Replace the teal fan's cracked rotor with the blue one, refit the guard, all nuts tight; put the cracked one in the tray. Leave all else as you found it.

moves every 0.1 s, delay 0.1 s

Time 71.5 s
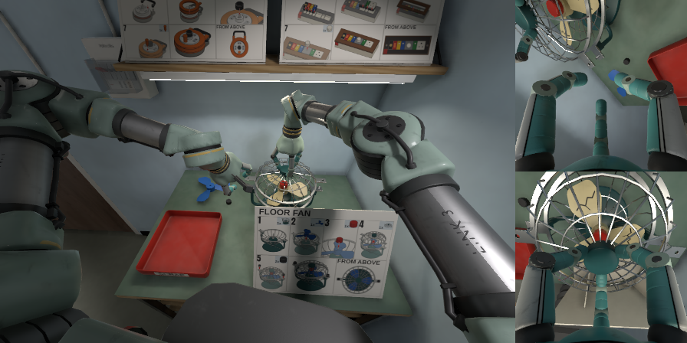C541 R533606374500600500590500456041t500472646i525514645m475515646e560540308 L488601353516584552480554418044t500530647i526485646m474485647e412530319 E513541

R514429469500495500500 L507479535490501503500
R519428459500495500500 L508478552488501504500
R523431451500495500500 L510480564488500504500
R525437446500496500500 L515484570488500503500
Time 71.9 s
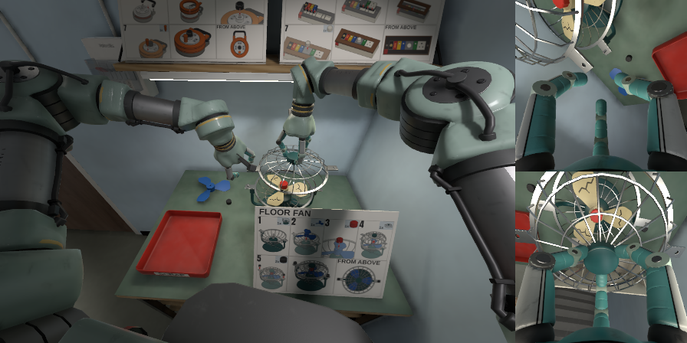C541 R538585364501600501592500461041t500472646i525515645m475515646e572522301 L490595368512590541477543413044t500530647i526485646m474485647e417527321 E513541

R526443444499496500500 L521489569488500503500
R527447441499496500500 L536498556488501503500
R529450438499495500500 L552506539489501504500
R529455438499495500500e540466455 L564515513489501504500
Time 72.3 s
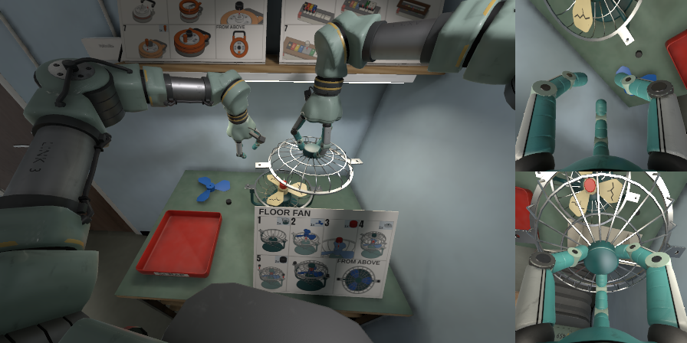C541 R546568347501600501594500466041t500472646i525515645m475515646e587507288 L499594386509596528475529408044t500530647i526485646m474485647e437529328 E513541

R528462440499495500500e537473457 L570522491488500504500
R522473451499496500500e528481465 L568528475488500504500
R516483464499497500500 L564534467488500504500
R509491478499498500500 L554538469488500504500
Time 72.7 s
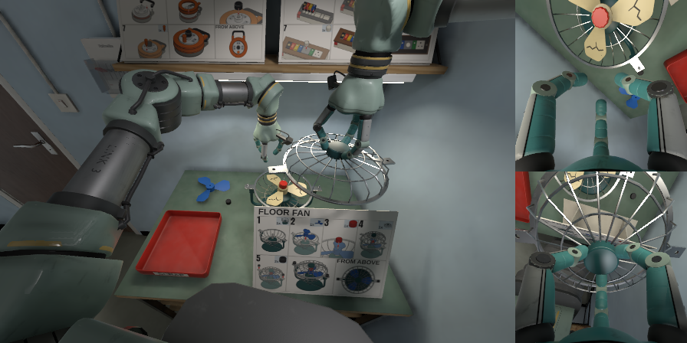C541 R553558331500600501595500470041t500472646i525515645m475515646e597499275 L520602382504599515474515405044t500530647i526485646m474485647e460535331 E513541

Rt500526487i468481480m532480479 L543541476488500503500
L529536485489500503500
L518528492491501502500
Rt500527487i467481479 L509517496
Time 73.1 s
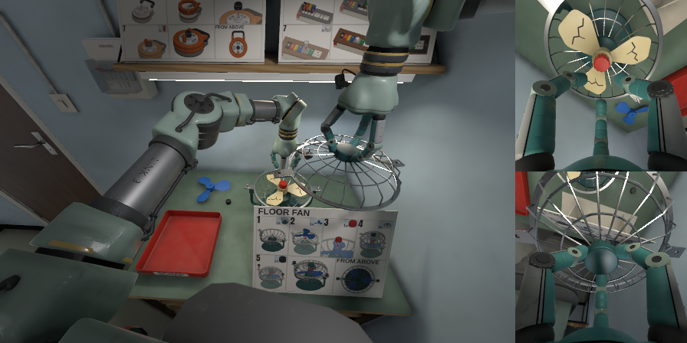C541 R554557329500600500596500471041t500472646i525515645m475515646e598498273 L531614376500600502473502404044t500530647i526485646m474485647e476544330 E513541

Rt500528486m533479478 L503508497
R498498497
L499499497500500500500
hold
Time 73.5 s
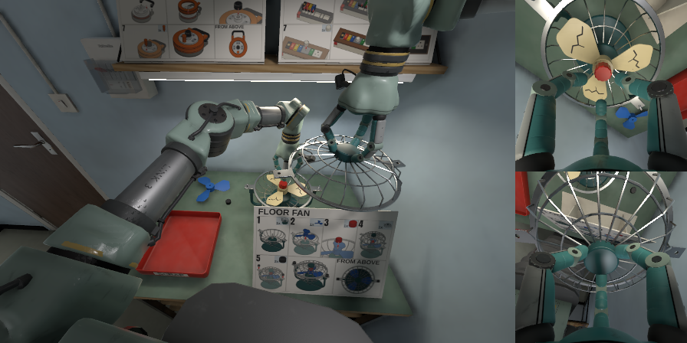C541 R554557328500600500596500471041t500472646i525515645m475515646e598498273 L533617376500600500473500404044t500530647i526485646m474485647e479546330 E513541

hold
hold
L498499498
L498499498
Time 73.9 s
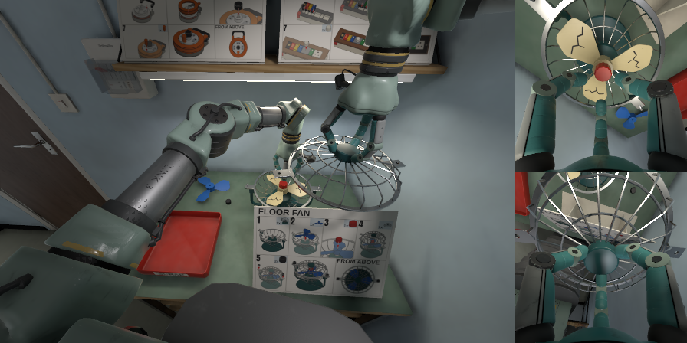C541 R554557328500600500596500471041t500472646i525515645m475515646e598498273 L533617376500600500473500404044t500530647i526485646m474485647e479547330 E513541

R497498500t500527487
hold
hold
R498499500
hold
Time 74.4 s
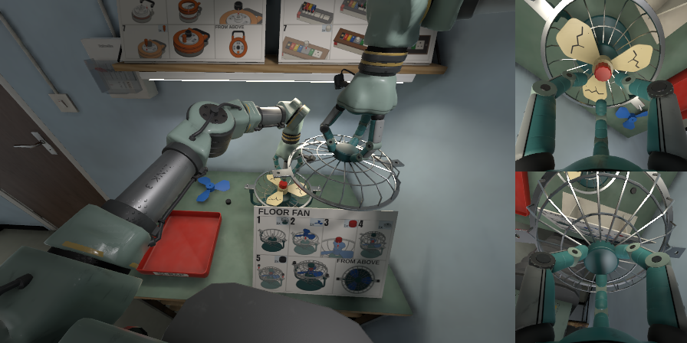C541 R554557329500600500596500471041t500472646i525515645m475515646e598498274 L533617376500600500473500404044t500530647i526485646m474485647e479547330 E513541

hold
hold
L497503497
L496509497
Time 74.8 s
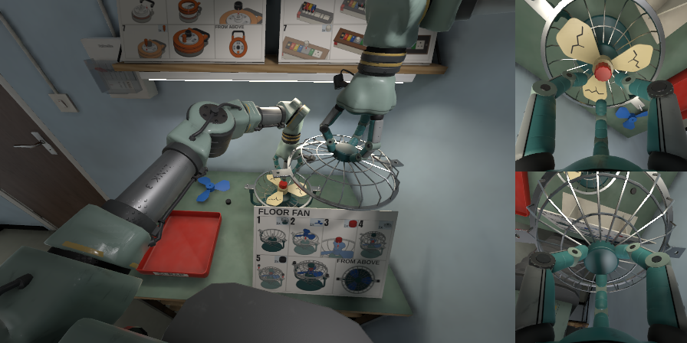C541 R554557329500600500596500471041t500472646i525515645m475515646e598498274 L533617376500600500473500404044t500530647i526485646m474485647e479547330 E513541

L496518497
L496525497
L497527498
L497524498
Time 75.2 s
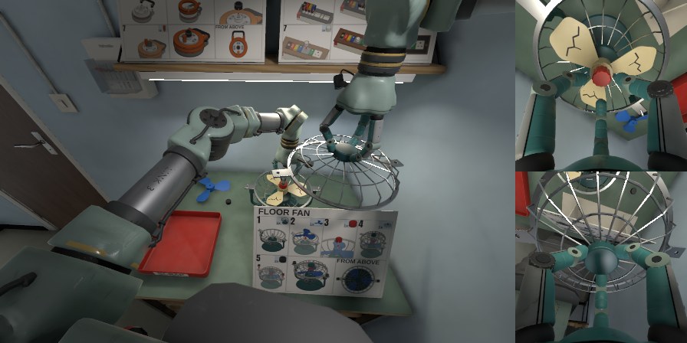C541 R554557329500600500596500471041t500472646i525515645m475515646e598498274 L532624375500600500473500404044t500530647i526485646m474485647e478551331 E513541

L498520498
L499515498t500496500i497502500m503502500
L499511498t500495500i496502500m504502500
Lt500495500i496502500m504502500
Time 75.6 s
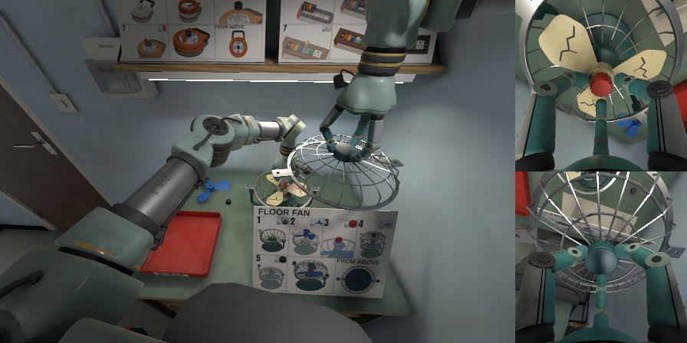C541 R554557329500600500596500471041t500472646i525515645m475515646e598498274 L532630375500600500473500404039t500527647i524486647m476486647e479555331 E513541

Lt500495500i496502500m504502500
Li496502500m504502500
Lt500497499i496502499m504502499
L498499498t500486493i483510491m517510491
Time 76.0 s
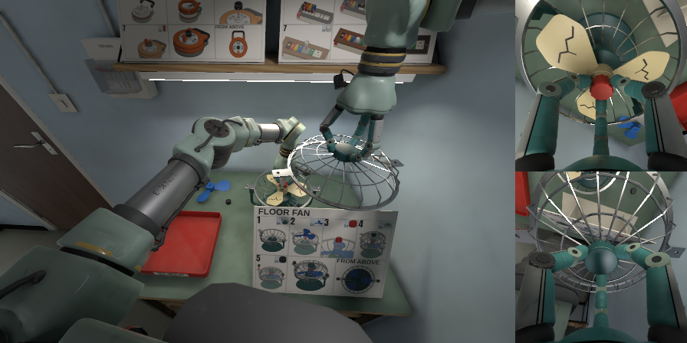C541 R554557329500600500596500471041t500472646i525515645m475515646e598498274 L532631376500600500473500404030t500523647i520488646m480488647e479555331 E513541

Lt500477488i474515483m526515483
Lt500478488i475515483m526515483
Lt500475486i471517479m529517479
Lt500472484i468519476m532519476
L499498498500487500500t500471482i466520473m534520473
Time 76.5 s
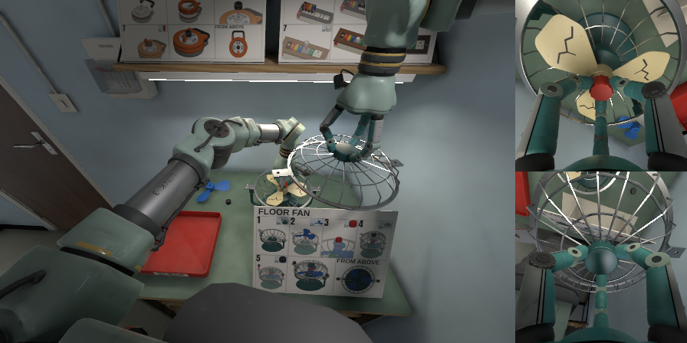C541 R554557329500600500596500471041t500472646i525515645m475515646e598498274 L532631375500600500473500404026t500521645i518490645m482489645e479555331 E513541

L499497498500465500500t500470482
L499497498500445500500t500471482
L499497498501432499500i464517473m531522474
L500497498501426499500i462514474m527524476
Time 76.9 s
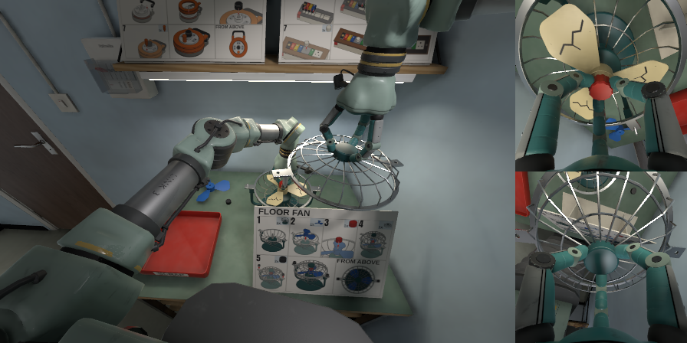C541 R554557329501600500596499471041t500472646i525515645m475515646e598498274 L532631375500600499509499400026t500521645i521494645m487486644e479555331 E513541

R500498498 L501497498501424500500t500472483i462512474m525525477
L500497499500423500500
L499497498500423500500
L499497498500423500500i467518475m532521475
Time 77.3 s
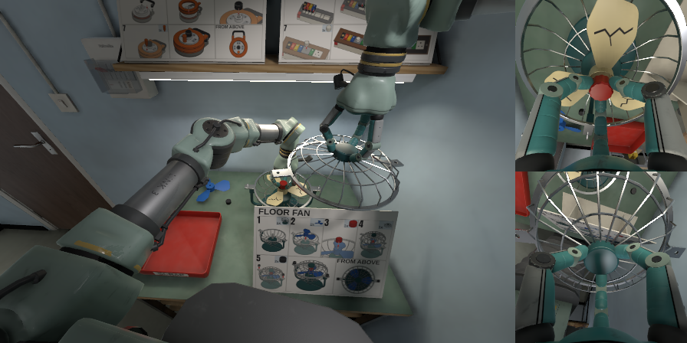C541 R554557329500600500596500471041t500472646i525515645m475515646e598498274 L532631376500600500579500439025t500520645i516488645m481490645e478556331 E513541

L498497497500424500500t500471483i468520474m535520473
L498497497500424500500
L499497497500424500500
L499497497500424500500
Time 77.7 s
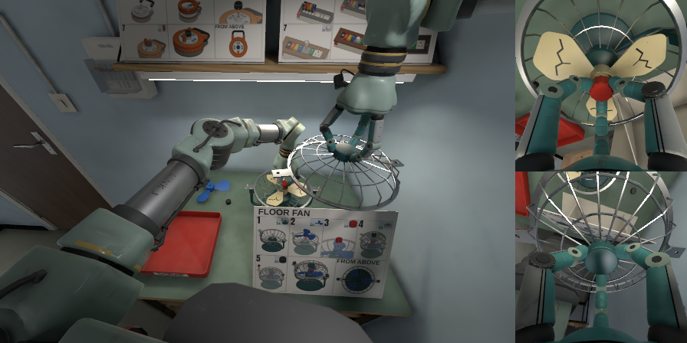C541 R554557329501600500596499471041t500472646i525515645m475515646e598498273 L532631375500600500599500517025t500520645i516489645m481490645e478556331 E513541

L499497497500424500500
L499497497500424500500
L499497497500424500500
L500497497500424500500
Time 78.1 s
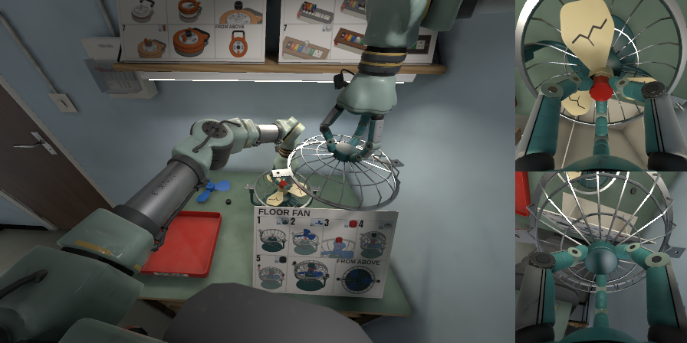C541 R554557329500600500596499471041t500472646i525515645m475515646e598498273 L532631375500600500555500584025t500520645i516489645m481490645e478557331 E513541

L500497498500424500500t500472483i468521474m534520473
L500497498500423500500
L500497498500423500500
L500497498500424500500
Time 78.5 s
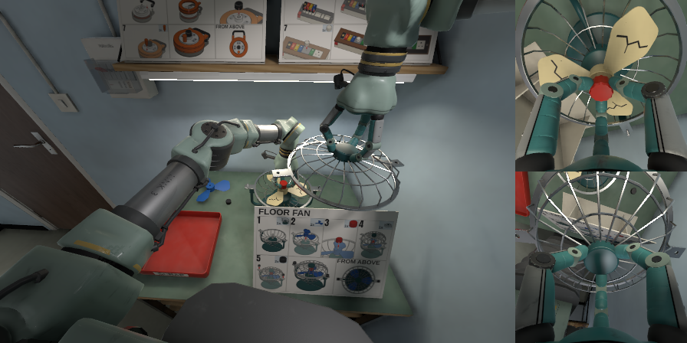C541 R554557329501600500596499471041t500472646i525515645m475515646e598498273 L532631375500600500475501597025t500520645i517489645m481490645e478557331 E513541

L500497498500424500500
L500497498500424500500
L499497499500424500500t500471482i467520472m534520472
L499497499500424500500
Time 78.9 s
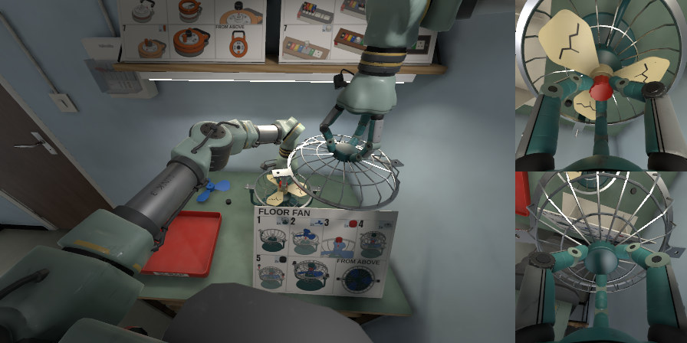C541 R554557329501600500596499471041t500472646i525515645m475515646e598498274 L532631375500600500412500547025t500521645i517489645m482490645e477558331 E513541

L499497499500424500500
Rt500526487i468480479 L499497499500424500500t500470482i466521472m535521472
L499497499500424500500m535521471
L499497499500436500500t500470481i466521471
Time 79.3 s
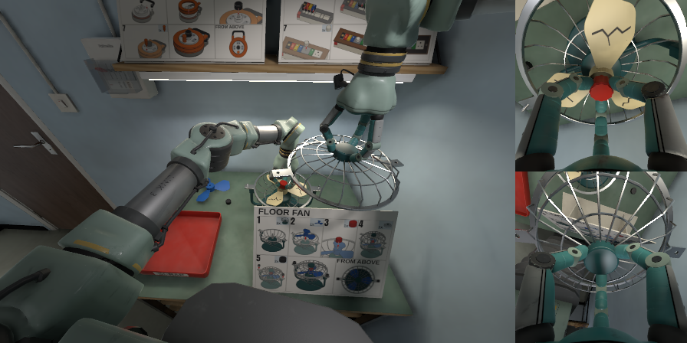C541 R554557329500600500596500471041t500472646i525514645m475515646e598498274 L532631375500600500406500467025t500521645i517490645m482490645e477559331 E513541

L499497499500458500500i466521472
Rt500527486i467480478 Lt500484492i481512488m520512488
Lt500499500i499500500m501500500
L498496498t500501500i501499500m499499500
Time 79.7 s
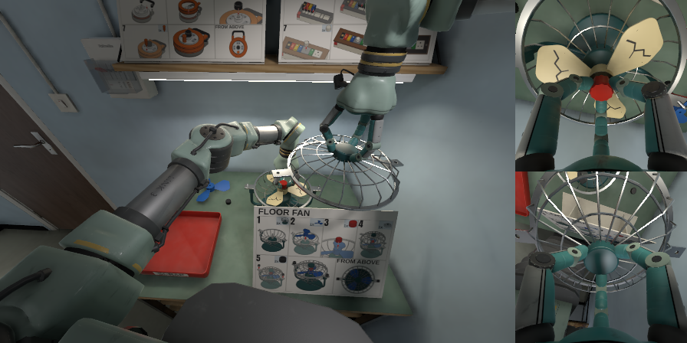C541 R554557329500600500596500471041t500472646i525514645m475515646e598498274 L532631375500600500430500429026t500521645i518490645m481490645e477559331 E513541

Rt500528486i466480478m534479477 Lt500502500i502498500m498499500
Ri465479477m535478476 Lt500503500i502498500m497499500
Li502498500m497499500
L499499498t500502500m498499500
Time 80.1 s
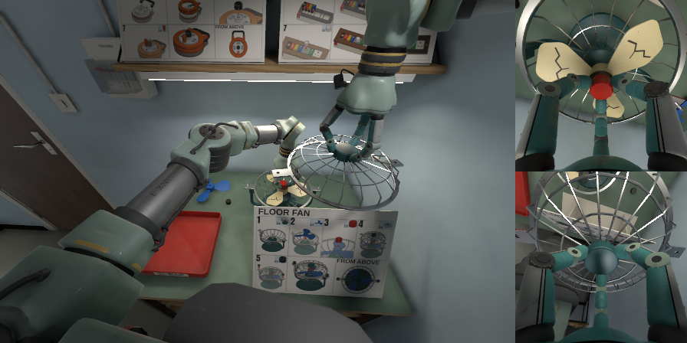C541 R554557329500600500596500471041t500472646i525514645m475515646e598498274 L532630375500600500431500428033t500525646i520488645m479488645e477559331 E513541

Lt500502500i503499500m498498500
Lt500503501i504499501m498498501
Lm498498501
Ri466480478m534479477 L498499498500512500500t500502500i503499501m498499501
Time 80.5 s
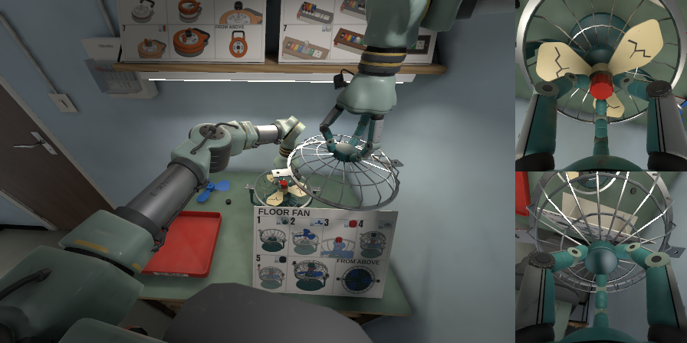C541 R554557329500600500596500471041t500472646i525514645m475515646e598498274 L532630376500600500431500428039t500528646i524486646m476486646e477559331 E513541

L498500497501534500500t500502500
L498500497501555500500
L498499498501567500500
L499499498500573500500
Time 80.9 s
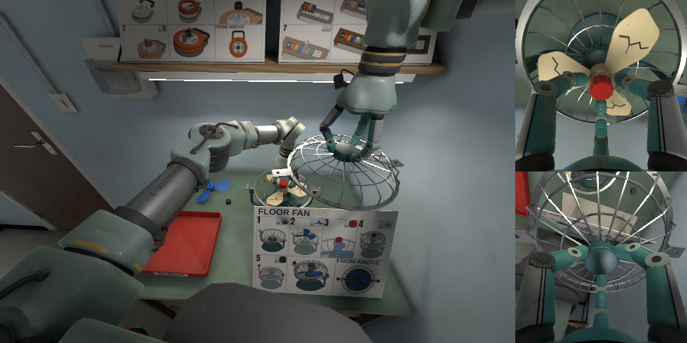C541 R554557329500600500596500471041t500472646i525514645m475515646e598498274 L532631375500600500409500458043t500530647i526486647m475485646e477558331 E513541

L499499498500575500500
L499499498500576500500
L498498498500576500500
L499498498500576500500
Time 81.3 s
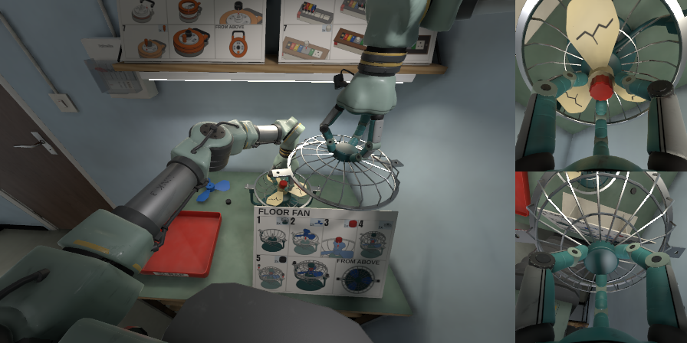C541 R554557329500600500596500471041t500472646i525514645m475515646e598498274 L532631375500600500407500537043t500530647i526485647m475485646e477557331 E513541

L498498498500576500500
L498498498501576500500
L498498498501576500500
L499498498501576500500
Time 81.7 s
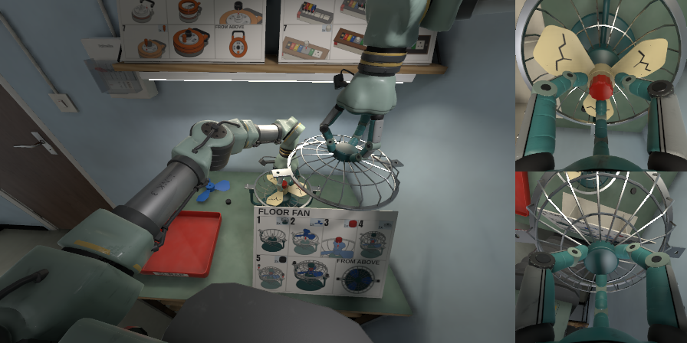C541 R554557329500600500596500471041t500472646i525514645m475515646e598498274 L532631375500600500464500593043t500530647i526485647m475485646e478557331 E513541

L499499498500576500500
L499499498500576500500
L498499498500576500500
L498498498500576500500
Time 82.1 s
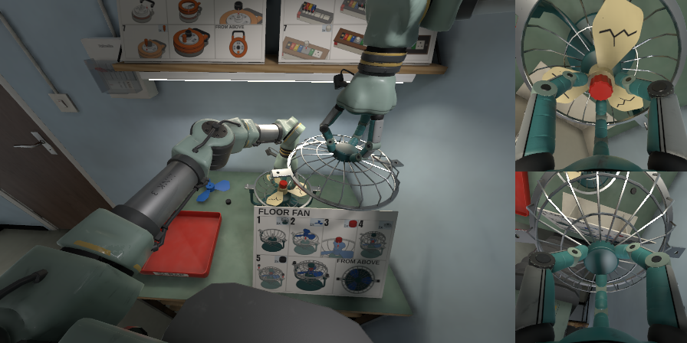C541 R554557329500600500596500471041t500472646i525514645m475515646e598498274 L532631375500600500545500590043t500530647i526485647m475485646e478556331 E513541

L498498498500576500500
L499499498500576500500
L499499498500576500500
L499499497500576500500
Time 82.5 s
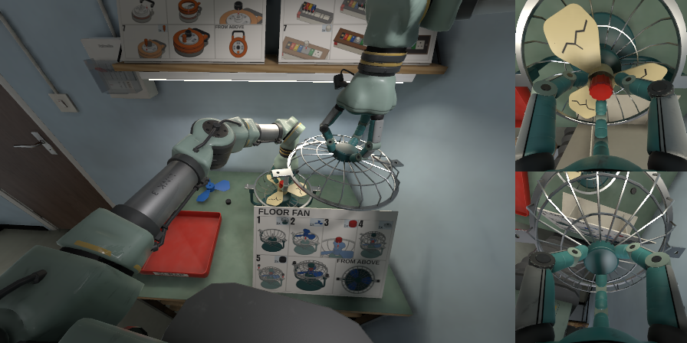C541 R554557329500600500596500471041t500472646i525514645m475515646e598498274 L532631376500600500596500528043t500530647i526485647m475485646e479556331 E513541

L499498497500576499500
L498498498500576499500
L498498498500576499500
L498499498501576500500
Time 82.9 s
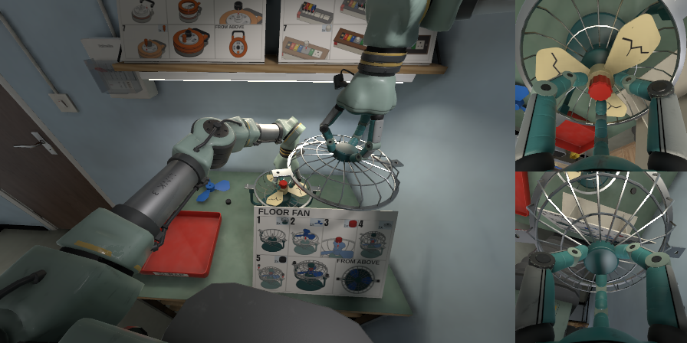C541 R554557329500600500596500471041t500472646i525514645m475515646e598498274 L532631375500600500585500448043t500530647i526485647m475485646e478555331 E513541

L498499498501576500500
L498499498501576500500
L498498498500575500500
L499498498500563500500t500495500i496502500m504502500
